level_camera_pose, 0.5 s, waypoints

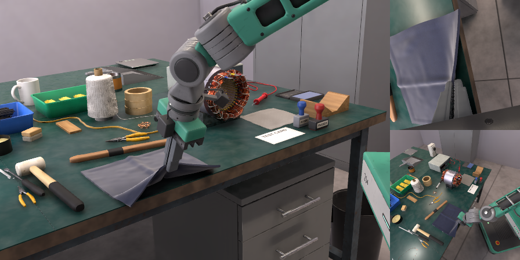R -70 379 862, -24 91 34, 53 41 -74, 3. Camera 1194, -1 33 94, 100 5 0
R483595465476591534553541426003

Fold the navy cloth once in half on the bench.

R476592474491599512557515419000
